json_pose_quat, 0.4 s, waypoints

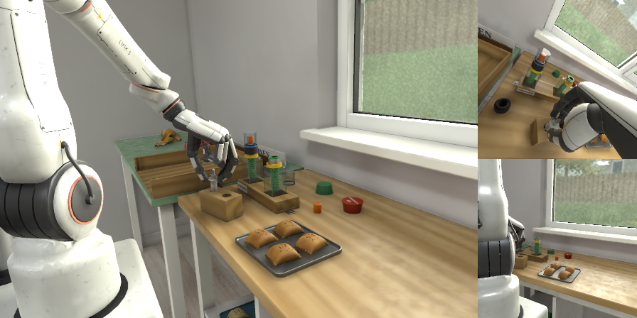R 415 273 927, 0 3 -100, 94 -34 -1, 23, tips 21 45 176, 34 91 178, 9 88 177, -13 58 83, -30 58 75. Base. Camera 128 -556 1192, 39 88 -25, 90 -42 -7
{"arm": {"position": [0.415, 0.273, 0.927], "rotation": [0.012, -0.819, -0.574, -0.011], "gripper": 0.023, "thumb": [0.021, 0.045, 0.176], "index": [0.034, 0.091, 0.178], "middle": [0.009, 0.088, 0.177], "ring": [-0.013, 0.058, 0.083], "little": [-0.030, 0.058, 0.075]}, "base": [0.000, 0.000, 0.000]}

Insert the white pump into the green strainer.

{"arm": {"position": [0.416, 0.273, 0.981], "gripper": 0.009, "thumb": [0.022, 0.056, 0.174], "index": [0.033, 0.084, 0.176], "middle": [0.009, 0.085, 0.176], "ring": [-0.015, 0.060, 0.080], "little": [-0.030, 0.059, 0.072]}}
